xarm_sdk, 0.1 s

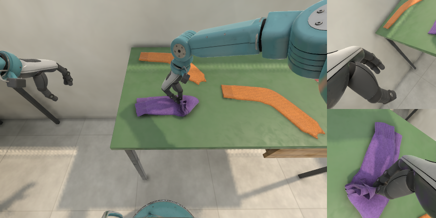R 539 -64 834, -17 -47 -87, 29 82 -50, 0, tips 12 44 124, 22 51 126, 4 54 124. L 502 339 933, 0 0 -100, -97 25 0, 56, tips 15 -11 124, 21 -82 125, 4 -82 125. Base. Head 0 54. Camera 167 0 1287, 58 0 -81, 0 -100 0
right.set_servo_cartesian([538.8, -64.1, 833.8, -150.2, -0.3, 160.5])
right.set_gripper_position(0)
right.move_thumb(11.7, 44.3, 123.5)
right.move_index(22.4, 50.6, 125.8)
right.move_middle(4.1, 54.4, 123.5)
left.set_servo_cartesian([501.7, 339.2, 933.4, 180.0, -0.1, -104.3])
left.set_gripper_position(493)
left.move_thumb(15.3, -11.2, 124.1)
left.move_index(21.1, -82.0, 125.3)
left.move_middle(4.0, -81.8, 125.1)
base.move(0.0, 0.0, 0.0)
head.move(0.0, 54.3)

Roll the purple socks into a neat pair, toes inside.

right.set_servo_cartesian([538.8, -64.0, 835.3, -150.3, -0.2, 160.4])
right.move_thumb(16.7, 56.8, 117.0)
right.move_index(20.4, 41.6, 120.8)
right.move_middle(4.1, 56.4, 122.5)
left.set_servo_cartesian([501.8, 339.3, 933.1, 179.9, -0.1, -104.3])
left.set_gripper_position(495)
left.move_thumb(15.4, -10.9, 124.2)
left.move_index(20.4, -82.4, 125.1)
left.move_middle(4.0, -82.0, 125.0)
